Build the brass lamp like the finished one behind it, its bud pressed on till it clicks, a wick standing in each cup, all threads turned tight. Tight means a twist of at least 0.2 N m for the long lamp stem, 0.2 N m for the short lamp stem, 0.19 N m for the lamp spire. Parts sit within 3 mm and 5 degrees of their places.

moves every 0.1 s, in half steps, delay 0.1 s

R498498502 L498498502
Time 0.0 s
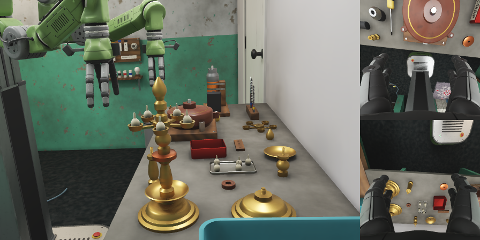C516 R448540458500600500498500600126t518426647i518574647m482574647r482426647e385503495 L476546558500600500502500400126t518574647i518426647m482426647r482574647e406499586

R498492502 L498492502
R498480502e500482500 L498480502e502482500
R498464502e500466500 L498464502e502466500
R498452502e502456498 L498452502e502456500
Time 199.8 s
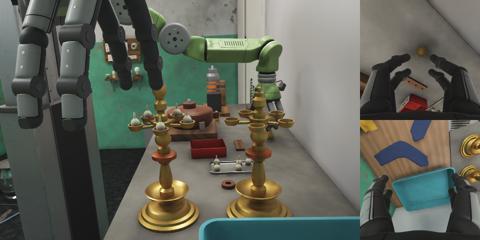C516 R483513321500600500530500595126t518426647i518574647m482574647r482426647e451478385 L570585519499600500553500415040t518528647i518472646m482472646r482528647e494508515

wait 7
L500500500
hold
hold
L500514500
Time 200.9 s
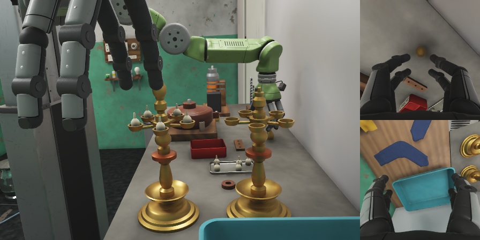C516 R483513321500600500530500595126t518426647i518574647m482574647r482426647e451478385 L570585519500600500553500415040t518528647i518472646m482472646r482528647e494508515

L502530498
L502532498
L500526500
L498522502498498498500
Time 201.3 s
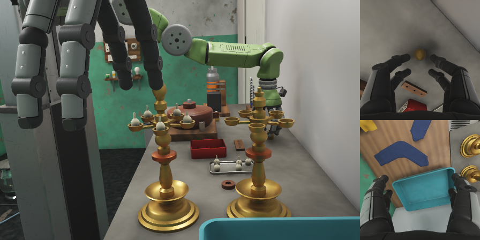C516 R483513321500600500530500595126t518426647i518574647m482574647r482426647e451478385 L570590518499600500553500415040t518528647i518472646m482472646r482528647e496509515

L496522501
L498512502
hold
hold
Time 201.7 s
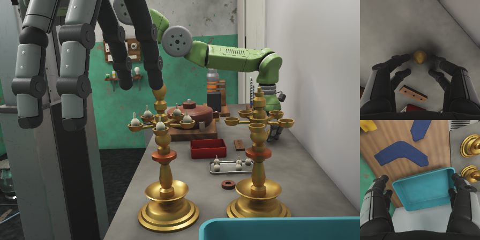C516 R483513321500600500530500595126t518426647i518574647m482574647r482426647e451478385 L570594518500600499554499416040t518528647i518472646m482472646r482528647e496510515

Lt500497500i500502500m500503500r500497500
Lt500491500i500508500m500508500r500491500
Lt500488500i500512500m500512500r500488500
Lt500489500i500512500m500512500r500489500
Lt500500499i500501500m500505500r500494500
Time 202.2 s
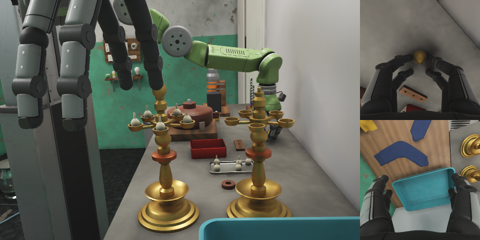C516 R483513321500600500530500595126t518426647i518574647m482574647r482426647e451478385 L570594518500600499554499416025t518520647i518478647m482480647r482519647e496510515

Lt500498499i500502499r500499500
Lt500493497i500508497m500503498r500495498
Lt500489497i500513496m500509496r500491496
Lt500487496i500516495m500512495r500488495
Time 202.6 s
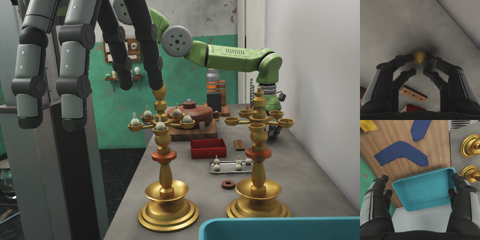C516 R483513321500600500530500595126t518426647i518574647m482574647r482426647e451478385 L570594518500600499554499416024t518519647i518479647m482485646r482514646e496510515

hold
Lt500489496m500505498
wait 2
L500486502
L498470498
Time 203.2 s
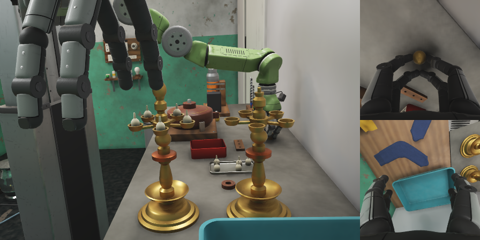C516 R483513321500600500530500595126t518426647i518574647m482574647r482426647e451478385 L570594518500600500554499416023t518518647i518479647m482493643r482506643e496510515

L493450486
L486436471
L476430448
L469430431
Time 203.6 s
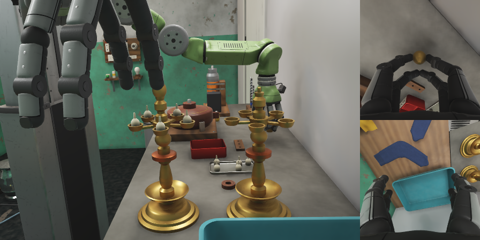C516 R483513321500600500530500595126t518426647i518574647m482574647r482426647e451478385 L569584515501600500554499416023t518518647i518479647m482493643r482506643e492508514

L465434422
L465438420
L464442417500502502500
L464444415
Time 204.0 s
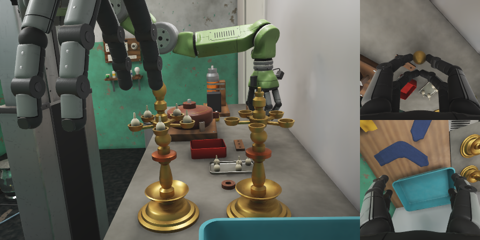C516 R483513320500600500530500595126t518426647i518574647m482574647r482426647e451478385 L562570499501600500554499416023t518518647i518479647m482493643r482506643e485506510

L464444415
L464442417
L466440418
L468438418
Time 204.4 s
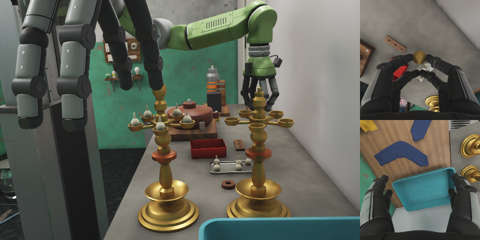C516 R483513321500600500530500595126t518426647i518574647m482574647r482426647e451478385 L554558481501600500553500415023t518518647i518479647m482493643r482506643e481503507

L469436420
L471434421
L473432421
L475430423
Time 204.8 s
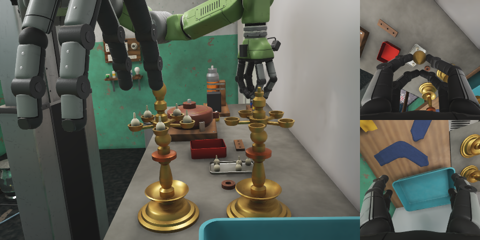C516 R483513320500600500530500595126t518426647i518574647m482574647r482426647e451478385 L548544463501600500553500415023t518518647i518479647m482493643r482506643e483498502

L477430424
L477430422
L477436420
L478440416
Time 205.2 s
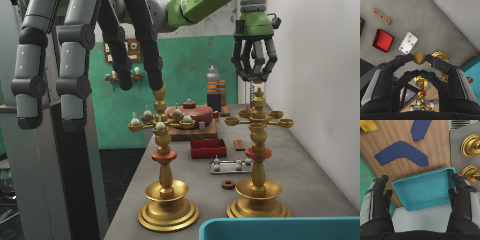C516 R483513320500600500530500595126t518426647i518574647m482574647r482426647e451478385 L542529445500600500553500415023t518518647i518479647m482493643r482506643e486489494

L479450412
L480458408
L480468408
L481476411
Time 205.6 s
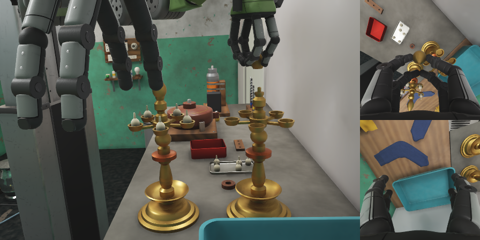C516 R483513320500600500530500595126t518426647i518574647m482574647r482426647e451478385 L538518425500600500553500415023t518518647i518479647m482493643r482506643e491481481

L484488419
L487500432i500517494m500502499
L490512449
L491522462
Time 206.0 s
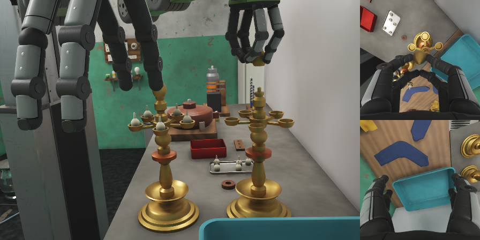C516 R483513320500600500530500595126t518426647i518574647m482574647r482426647e451478386 L534516407500600501553501415023t518518647i518479647m482493643r482506643e494477468

L494526480
L497524493
L500518502
L499510504
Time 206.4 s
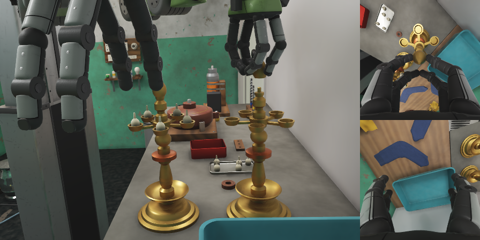C516 R483513320500600500530500595126t518426647i518574647m482574647r482426647e451478386 L533521400500600500553500415023t518518647i518479647m482493643r482506643e494480464

hold
hold
hold
hold
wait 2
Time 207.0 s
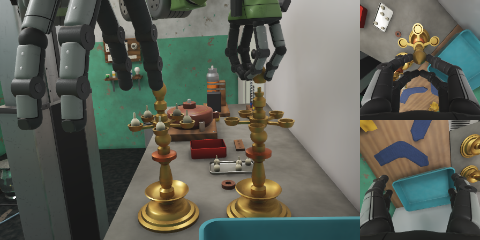C516 R483513320500600500530500595126t518426647i518574647m482574647r482426647e451478386 L533523400500600500553500415023t518518647i518479647m482493643r482506643e494482464

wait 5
L499496504
hold
hold
hold
L497500505
L495504505
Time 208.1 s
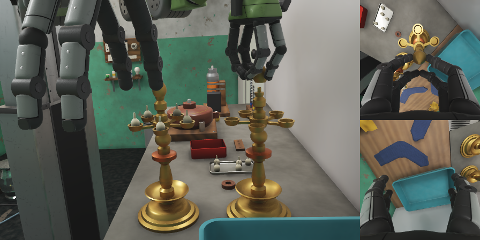C516 R483513320500600500530500595126t518426647i518574647m482574647r482426647e451478386 L533522401500600500553500415023t518518647i518479647m482493643r482506643e494482464

L495508505
L497508505
L497508504
L500508502
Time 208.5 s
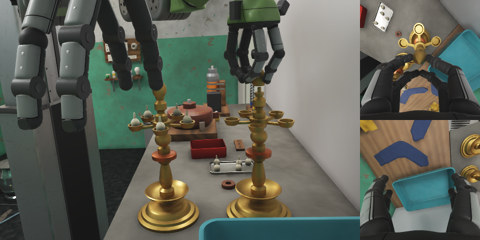C516 R483513320500600500530500595126t518426647i518574647m482574647r482426647e451478386 L533524401500600500553500415023t518518647i518479647m482493643r482506643e494483465

L500508502
L499508504
L499508504
hold
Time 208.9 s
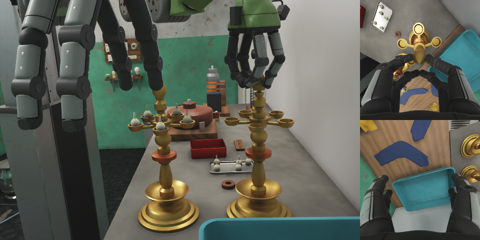C516 R483513320500600500530500595126t518426647i518574647m482574647r482426647e451478386 L533527401500600500553500415023t518518647i518479647m482493643r482506643e494484465

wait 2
Lt500494498i500510497m500502500r500498499
Lt500499500i500502500m500501500r500499500
Lt500501500i500499500m500499500r500501500
Lt500501500i500499500m500498500r500502500
Lt500502500i500498500m500497500r500503500
Lt500502500i500497500m500497500r500503500
Lt500506499i500494499m500490501r500511501
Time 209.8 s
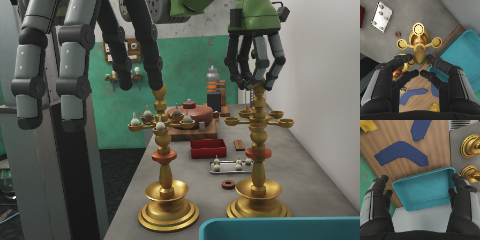C516 R483513320500600500530500595126t518426647i518574647m482574647r482426647e451478386 L533527401500600500553500415028t518521647i518477647m482491643r482508643e494485465

Lt500504499i500496499m500489502r500513502
Li500499500m500489503r500512503
Li500503500m500492502r500508502
L497496504t500498500i500504500m500496502r500503502
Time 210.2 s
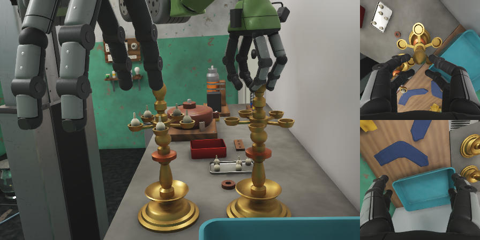C516 R483513320500600500530500595126t518426647i518574647m482574647r482426647e451478386 L533527401500600500553500415036t518525646i518473647m482479645r482521645e494485465

L497488504t500495499i500507498m500506499r500494499
L497484505t500500501i500501500m500500501r500500501
L497482505t500495499i500509498m500508498r500492498
L499486506502500500500t500501501i500499501m500497501r500504501
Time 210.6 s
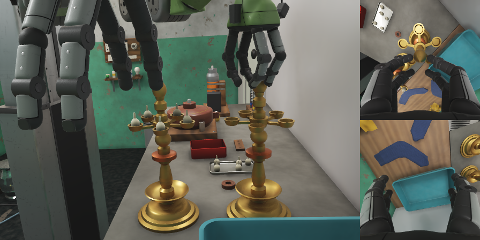C516 R483513320500600500530500595126t518426647i518574647m482574647r482426647e451478386 L533525401500600500553500415029t518523646i518478646m482480646r482520646e494484465

L499492504
Lm500495501r500505501
Lt500501500
Lt500495500i500505500m500505500r500495500
Li500505500m500505500r500495500
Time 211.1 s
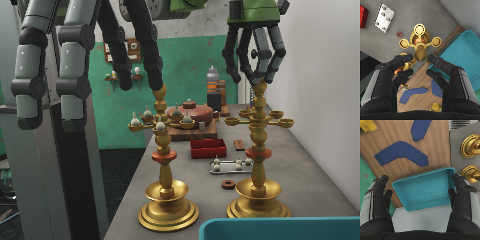C516 R483513320500600500530500595126t518426647i518574647m482574647r482426647e451478386 L533524402500600501553501415029t518523647i518477647m482478647r482523647e494482465

Lt500495500i500505500m500505500r500495500
Lt500494500i500505500m500505500r500495500
Lt500494500i500505500m500505500r500495500
Lt500500499i500505500m500505500r500495500
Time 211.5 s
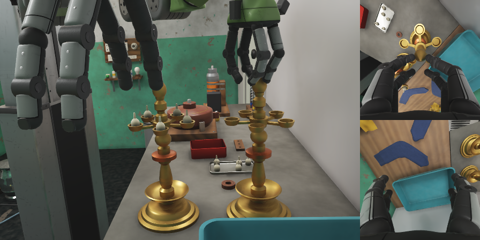C516 R483513320500600500530500595126t518426647i518574647m482574647r482426647e451478386 L533524402500600501553500415019t518517647i518483647m482483647r482517647e494482465

Lt500501499i500501500m500505500r500495500
Lm500505500r500495500
Li500500499m500505500r500495500
Lm500505500r500495500
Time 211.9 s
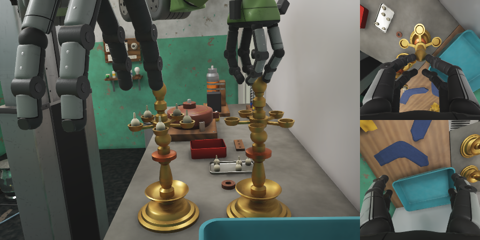C516 R483513320500600500530500595126t518426647i518574647m482574647r482426647e451478386 L533524402500600501553500415017t518518647i518484647m482489647r482512647e494482465

Lm500505500r500495500
Lt500495498i500507498m500507497r500493497
Lt500494498i500509497m500507496r500492496
L497502504t500494498i500510497m500507496
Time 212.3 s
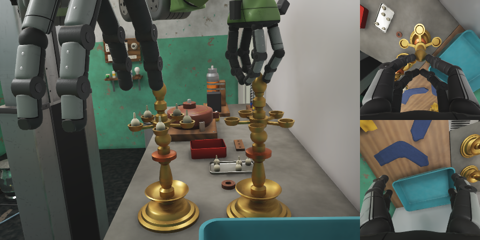C516 R483513320500600500530500595126t518426647i518574647m482574647r482426647e451478386 L533524402500600501553501415017t518517646i518484646m482493647r482507647e494482465

L497506504
L497508505
L497512505
L497514505
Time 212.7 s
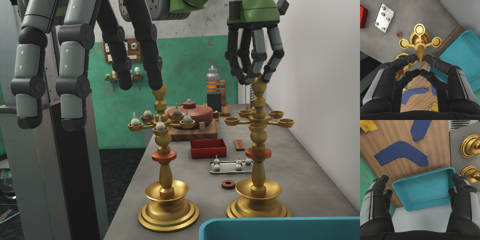C516 R483513321500600500530500595126t518426647i518574647m482574647r482426647e451478386 L533524402500600500553500415014t518516646i518486646m482494646r482506646e494483465

L497516505
hold
hold
L497518505
L496522507
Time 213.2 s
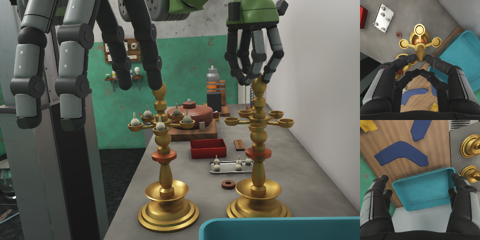C516 R483513321500600500530500595126t518426647i518574647m482574647r482426647e451478385 L533524402501600500553499415014t518517646i518486646m482494646r482506646e494483465

L496524507
L494526507
L494530507
L494532509
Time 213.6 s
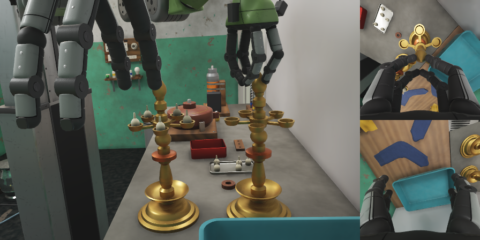C516 R483513321500600500530500595126t518426647i518574647m482574647r482426647e451478385 L533525402502600500553499415015t518517645i518486645m482494646r482506646e493484465

L494532509
hold
hold
L494534509
L494538509
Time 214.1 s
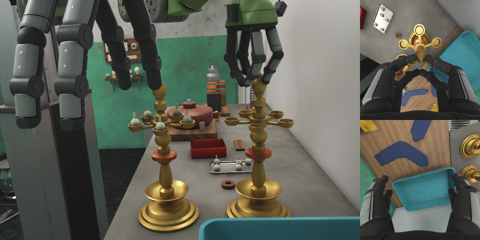C516 R483513321500600500530500595126t518426647i518574647m482574647r482426647e451478385 L533525402503600500553498415015t518517645i518486645m482494646r482506646e493484465

L494542509
L494544511
hold
hold
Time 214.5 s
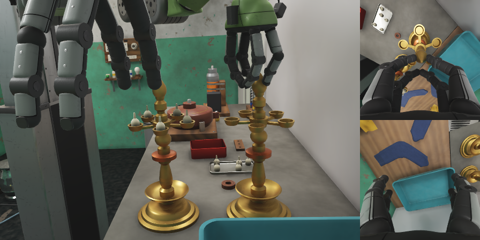C516 R482513321500600500530500595126t518426647i518574647m482574647r482426647e451478385 L533526402503600499553498415017t519519645i518486644m482494646r482506646e493485466

hold
L494532507
L497526505
L497518505
L497512504t500494499i500506499m500505498r500495498
